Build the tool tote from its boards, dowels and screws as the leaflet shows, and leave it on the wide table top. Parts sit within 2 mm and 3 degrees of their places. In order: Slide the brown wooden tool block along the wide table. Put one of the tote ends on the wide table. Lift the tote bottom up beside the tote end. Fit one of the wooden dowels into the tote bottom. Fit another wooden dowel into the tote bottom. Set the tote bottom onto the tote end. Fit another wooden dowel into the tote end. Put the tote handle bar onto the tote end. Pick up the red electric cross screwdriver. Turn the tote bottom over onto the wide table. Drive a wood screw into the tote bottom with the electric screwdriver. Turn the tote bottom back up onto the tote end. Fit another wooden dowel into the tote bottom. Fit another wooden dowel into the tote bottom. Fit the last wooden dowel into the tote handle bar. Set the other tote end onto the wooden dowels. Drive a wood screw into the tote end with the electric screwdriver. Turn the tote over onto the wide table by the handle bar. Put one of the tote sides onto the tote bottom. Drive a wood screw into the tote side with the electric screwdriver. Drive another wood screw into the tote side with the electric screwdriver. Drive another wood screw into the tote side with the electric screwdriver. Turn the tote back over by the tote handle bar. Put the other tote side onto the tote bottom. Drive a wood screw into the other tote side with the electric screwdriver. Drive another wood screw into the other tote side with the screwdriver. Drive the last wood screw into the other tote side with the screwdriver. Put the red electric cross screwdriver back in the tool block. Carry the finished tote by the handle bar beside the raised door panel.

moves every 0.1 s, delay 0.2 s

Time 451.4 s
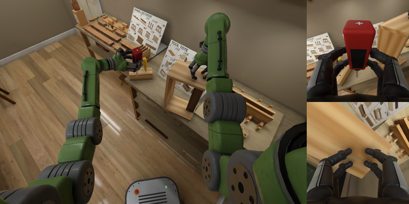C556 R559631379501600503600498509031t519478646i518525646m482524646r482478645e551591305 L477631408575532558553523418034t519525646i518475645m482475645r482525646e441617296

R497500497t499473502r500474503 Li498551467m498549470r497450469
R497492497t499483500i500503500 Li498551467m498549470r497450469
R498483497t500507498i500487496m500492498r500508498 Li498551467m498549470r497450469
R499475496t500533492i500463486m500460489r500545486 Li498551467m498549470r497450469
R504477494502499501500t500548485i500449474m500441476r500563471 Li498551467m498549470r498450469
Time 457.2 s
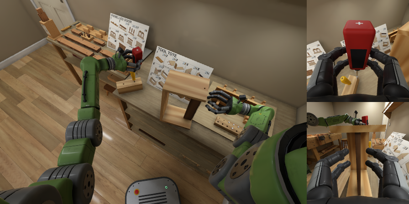C556 R573652352406501533533500594040t518472646i518528646m482527647r482472646e583617282 L478631405575533557553523418034t519525646i518475645m482475645r482525646e441617291

Li498551467m498549470r498450469
Li498551467m498549470r498450469
Li498551467m498549470r498450469
Li498551467m498549470r498450469
Li498551467m498549470r498450469
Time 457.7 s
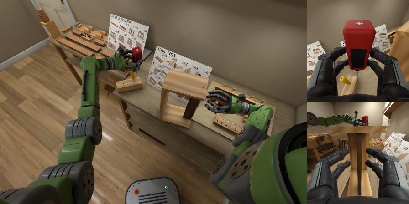C556 R573652354406501533533500594040t518472646i518528646m482527647r482472646e582617284 L477631407575533557553523418034t519525646i518475645m482475645r482525646e440616294

Li498551467m498549470r498450469
L499499498i498551467m498549470r498450469
R498504500e500505502 L498504500i498551467m498549470r498450469e500503502
R498512500e500513501 L498512500i498551467m498549470r498450469e500511502
R499519499e501520501 L499519499i498551467m498549470r498450469e500518502
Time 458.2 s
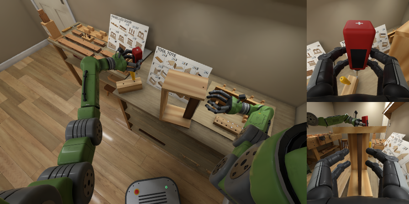C556 R573652354406500533533499594040t518472646i518528646m482527647r482472646e582617285 L477630407575533558553523418034t519525646i518475645m482475645r482525646e440616295

R500523498e502523502 L499523498i498551467m498549470r498450469e500522501
R500526498e502524502 L500525497i498551467m498549470r498450469e500523501
R500524498e501524502 L499524497i498551467m498549470r498450469e500523501
R499521498e500524501 L499521498i498551467m498549470r498450469e500522502
R499521498e500524500 L499521499i498551467m498549470r498450469e500522502
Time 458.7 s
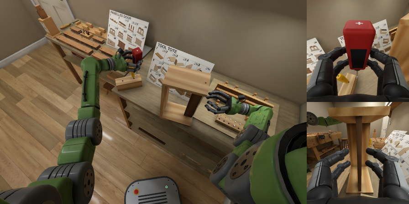C556 R573653354406500533533500594040t518472646i518528646m482527647r482472646e583617285 L477632407575533558553523418034t519525646i518475645m482475645r482525646e440616294

R498522499e500524501 L499522499i498551467m498549470r498450469e500522502
R499520499e500523501 L499520498i498551467m498549470r498450469e500521502
R499514499e499520500 L499513498i498551467m498549470r498450469e500519502
R500506498 Li498551467m498549470r498450469
L499499498i498551467m498549470r498450469
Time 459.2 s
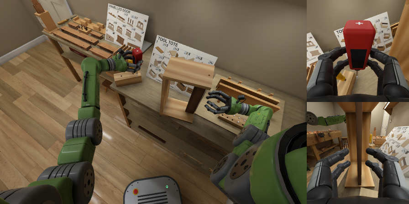C556 R573653354406500533533500594040t518472646i518528646m482527647r482472646e582617285 L477632407575533557553523418034t519525646i518475645m482475645r482525646e440616294

Li498551467m498549470r498450469
Li498551467m498549470r498450469
Li498551467m498549470r498450469
L500497498i498551467m498549470r498450469
R501500500 L507481492499500501500i498551467m498549470r498450469
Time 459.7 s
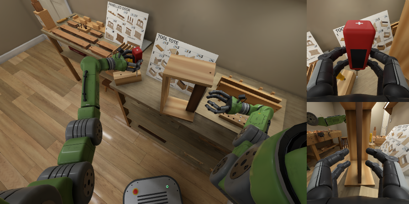C556 R573652354406500533533499594040t518472646i518528646m482527647r482472646e582617285 L477631407575533558553523418034t519525646i518475645m482475645r482525646e440616294

R503502501e503504503 L516463484498501502500i498551467m498549470r498450469
L521452480497502502500i498551467m498549470r498450469
L522451479496502502500i498551467m498549470r498450469
R499498499500501500500 L521450480496502502500i498551467m498549470r498450469
L521451480497502502500i498551467m498549470r498450469
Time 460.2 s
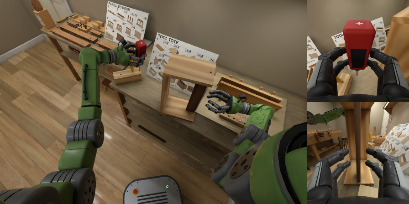C556 R574653354406500533533500594040t518472646i518528646m482527647r482472646e583618286 L484616401575537555551522417034t519525646i518475645m482475645r482525646e443615292

L521451480497502502500i498551467m498549470r498450469
L522451480497501502500i498551467m498549470r498450469
L524453480497501502500i498551467m498549470r498450469
L527454480497500502500i498551467m498549470r498450469
L529455480496499502500i498551467m498549470r498450469
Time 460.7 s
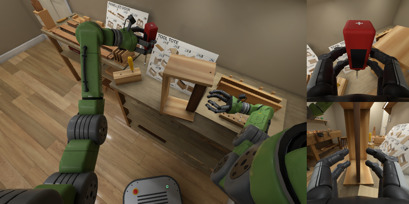C556 R574653355406500534534500594040t518472646i518528646m482527647r482472646e583618285 L496591391574543552549519415034t519525646i518475645m482475645r482525646e448605293

L530456479496499502500i498551467m498549470r498450469
R499499498 L531457479497499502500i498551467m498549470r498450469
L532459479498498502500i498551467m498549470r498450469
L534460479498497501500i498551467m498549470r498450469
L535462478499496500500i498551467m498549470r498450469
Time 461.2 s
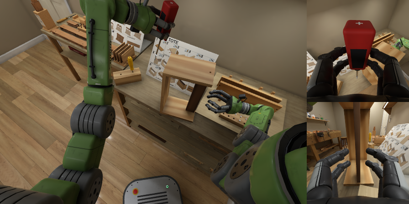C556 R574653355406500534534500594040t518472646i518528646m482527647r482472646e583618285 L512568381571549550550515415034t519525646i518475645m482475645r482525646e456592294

L536465477499495499500i498551467m498549470r498450469
L538467476499494498500i498551467m498549470r498450469
L540473476500492496500i498551467m498549470r498450469
L541480476501491494500i498551467m498549470r498450469
L539493479501492492500i498551467m498549470r498450469
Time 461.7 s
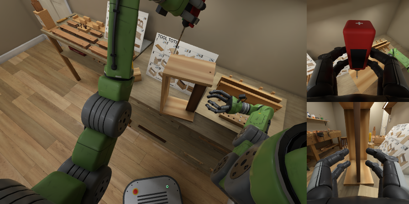C556 R574653355406500534534500594040t518472646i518528646m482527647r482472646e582618285 L532550370567550555558512419034t519525646i518475645m482475645r482525646e470580292

L535504483501493491500i498551467m498549470r498450469
Re501499501 L530511487501494492500i498551467m498549470r498450469e519523488
L526514490501495493500i498551467m498549470r498450469
R499499499 L522513492501496494500i498551467m498549470r498450469
L518511492501496494500i498551467m498549470r498450469
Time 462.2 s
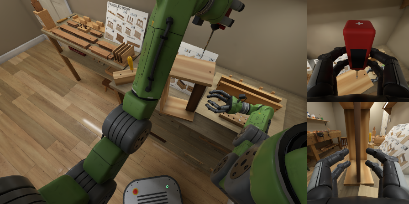C556 R573652355406500534534500594040t518472646i518528646m482527647r482472646e582617285 L551550362564540565569505428034t519525646i518475645m482475645r482525646e482585285

L514509493501497496500i498551467m498549470r498450469
L509506494500498497500i498551467m498549470r498450469
L504503497i498551467m498549470r498450469
Li498551467m498549470r498450469
Li498551467m498549470r498450469
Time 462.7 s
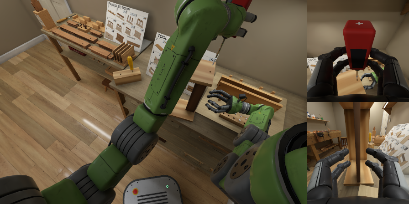C556 R573652355406500534534500594040t518472646i518528646m482527647r482472646e582617286 L560555360564535569574499432034t519525646i518475645m482475645r482525646e486592280

L498498498i498551467m498549470r498450469
Li498551467m498549470r498450469
Li498551467m498549470r498450469
Li498551467m498549470r498450469
Li498551467m498549470r498450469
L498498498i498551467m498549470r498450469
L497498498i498551467m498549470r498450469
Li498551467m498549470r498450469
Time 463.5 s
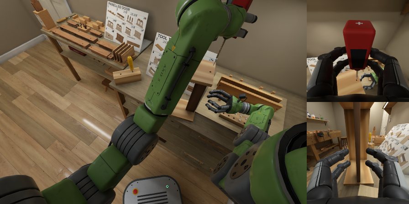C556 R573652355406500534534500594040t518472646i518528646m482527647r482472646e582617285 L560555360564535569574499432034t519525646i518475645m482475645r482525646e486592280

Li498551467m498549470r498450469
Li498551467m498549470r498450469
Li498551467m498549470r498450469
R494499501t500504500i500495500m500496500r500505500 Li498551467m498549470r498450469
R483499504 Li498551467m498549470r498450469
R474499507500499500500t500504500m500496500 Li498551467m498549470r498450469
